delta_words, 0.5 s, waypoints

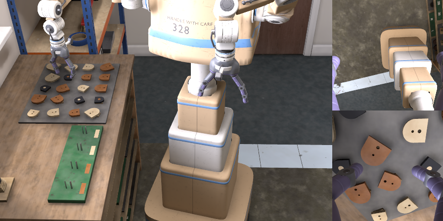R -482 1113 1724, 2 100 0, 85 -1 -53, 66, tips 0 -41 146, 0 41 147. L 156 899 1232, 0 100 0, -96 0 29, 126, tips 0 75 146, 0 -74 147. Base. Camera 2022, -2 61 79, 100 3 0

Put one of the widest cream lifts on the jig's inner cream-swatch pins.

R left 93 down 4 away 96 cw 2 tipleft 1 open 1t500500500i500500500 L right 0 tipaway 0 B500500500
